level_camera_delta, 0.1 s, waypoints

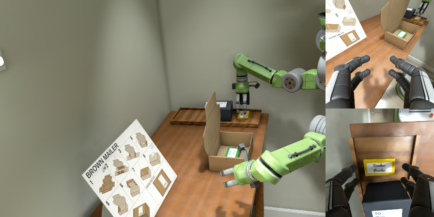R 345 791 1826, 1 100 0, -33 0 -94, 104, tips 18 -60 147, 18 60 147, -18 60 147, -18 -60 147. L 165 708 1058, -27 57 77, 94 0 34, 45, tips 19 31 146, 18 -31 146, -18 -31 146, -18 31 147. Base. Camera 1638, -4 38 92, 99 12 0

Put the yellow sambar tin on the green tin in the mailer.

R500534498500500500501t500499500i500500500m500500500r500501500 L500500500500500500499t500500500i500500500m500499500r500500500 B501499500
